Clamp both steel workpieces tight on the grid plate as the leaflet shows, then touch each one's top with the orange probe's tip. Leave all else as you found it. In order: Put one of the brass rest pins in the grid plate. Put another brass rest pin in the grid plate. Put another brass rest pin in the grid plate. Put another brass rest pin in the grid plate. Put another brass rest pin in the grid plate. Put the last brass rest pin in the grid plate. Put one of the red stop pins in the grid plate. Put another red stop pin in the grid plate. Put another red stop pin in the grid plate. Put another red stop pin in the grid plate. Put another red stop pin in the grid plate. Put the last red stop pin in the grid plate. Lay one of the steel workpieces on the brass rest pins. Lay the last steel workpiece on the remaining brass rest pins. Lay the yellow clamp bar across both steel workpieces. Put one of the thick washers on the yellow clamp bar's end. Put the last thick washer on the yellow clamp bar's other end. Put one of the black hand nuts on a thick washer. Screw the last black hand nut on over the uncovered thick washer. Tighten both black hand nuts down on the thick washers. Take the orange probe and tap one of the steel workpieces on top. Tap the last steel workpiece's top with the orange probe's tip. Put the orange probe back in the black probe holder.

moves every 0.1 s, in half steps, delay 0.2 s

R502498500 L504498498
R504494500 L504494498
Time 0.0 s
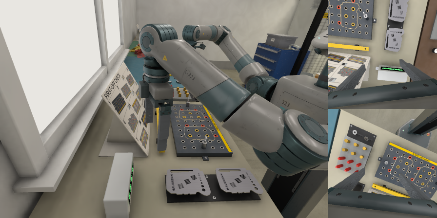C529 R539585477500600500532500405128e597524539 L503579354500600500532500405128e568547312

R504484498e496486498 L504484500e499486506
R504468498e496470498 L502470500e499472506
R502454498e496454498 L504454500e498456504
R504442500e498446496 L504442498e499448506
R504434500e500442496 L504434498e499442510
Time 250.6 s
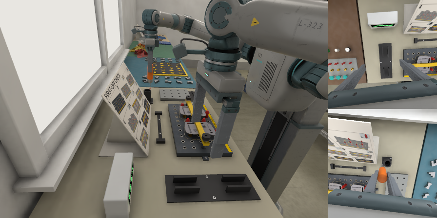C529 R488574492501600500500500600031e543514557 L535565336500600500484500599128e601508283

R500554504e494524499
R502548500e494520497
R504544500e494520497
R502544500e494522497
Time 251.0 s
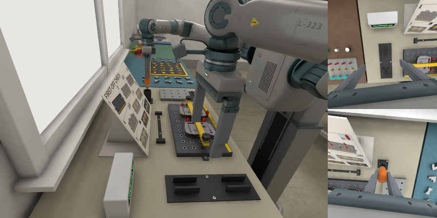C529 R485584495500600500500500600031e542519558 L535565336500600500484500599128e601508283

R502540502
R502536498
R502522500
hold
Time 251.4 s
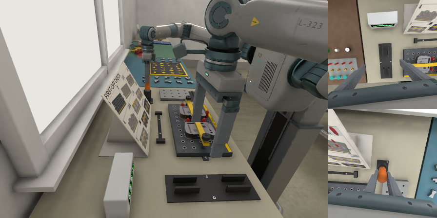C529 R485593495500600501500499600031e542522558 L535565336500600500484500599128e601508283

hold
R502502498498500500539
hold
hold
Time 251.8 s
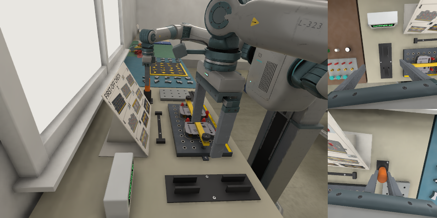C529 R485594495500600501500499600031e542523559 L535565336500600500484500599128e601508283

R502498502
R502494502
R504482502
R502466502
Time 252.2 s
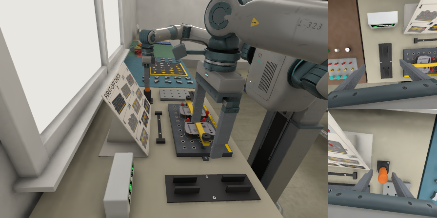C529 R485595495501600500500500600070e542523559 L535565335500600500484500599128e601508283

R502440502
R504418502500500500540
R518404502500500500540
R537404504500500500540
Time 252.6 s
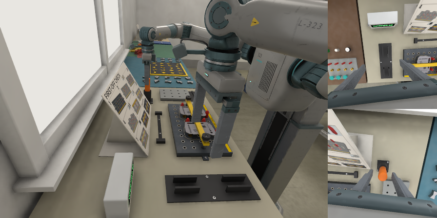C529 R485588495500600500500500600070e542519559 L535565336500600500484500599128e601508283

R559422506500500500522
R573446506e529472529
R567470505e522480522
R551484505
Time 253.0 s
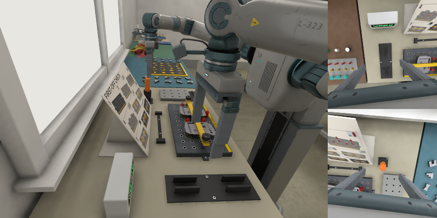C529 R492573495500600500500500600128e547513562 L535565335500600500484500599128e601508283

R528494503
R514498503
hold
hold
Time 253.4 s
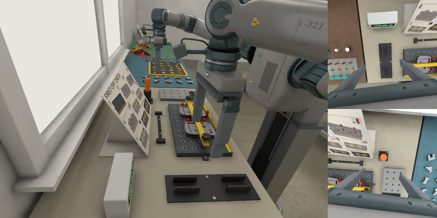C529 R500570496500600500500500600128e550511565 L535565336500600500484500599128e601508283

hold
hold
hold
hold
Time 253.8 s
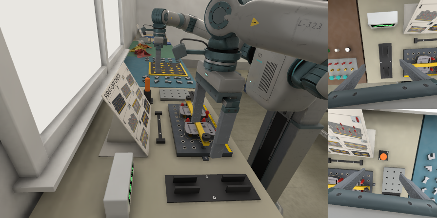C529 R500570496500600500500500600128e550511565 L535565336500600500484500599128e601508283

hold
hold
hold
hold
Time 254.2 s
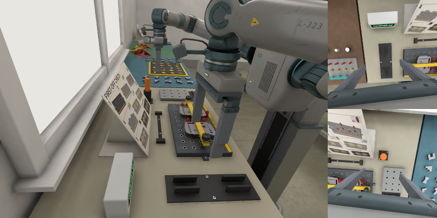C529 R500570496500600500500500600128e549511565 L535565336500600500484500599128e601508283

done
